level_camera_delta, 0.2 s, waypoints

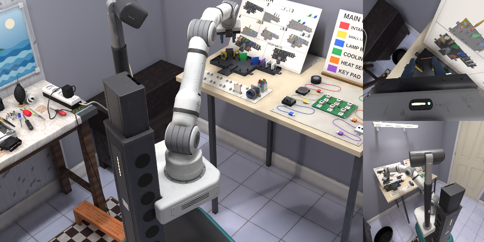R 153 1073 2193, 0 89 45, 100 0 0, 44. Base. Camera 1968, -4 57 82, 100 7 0

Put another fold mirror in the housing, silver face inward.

R478489471499513500500 B500500500
